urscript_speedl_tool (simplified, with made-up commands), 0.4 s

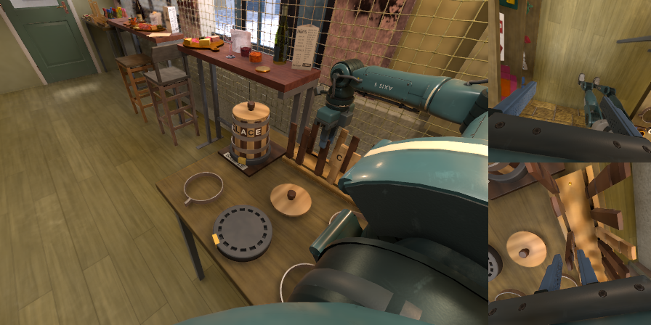R 257 398 552, 1 100 0, 80 0 60, 26. L -535 124 -114, 0 100 0, 73 0 68, 110. Base. Head -43 41. Camera 1421, 0 66 75, 100 0 0

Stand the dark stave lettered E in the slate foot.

right: speedl(in_tool([0.000, 0.000, 0.001, 0.00, 0.00, 0.00]), a=5)
right: rq_move(254)
left: speedl(in_tool([0.000, 0.000, 0.000, 0.00, 0.00, 0.00]), a=5)
left: rq_move(0)
set_base([0.000, 0.000, 0.000])
set_head([0.00, 0.00])
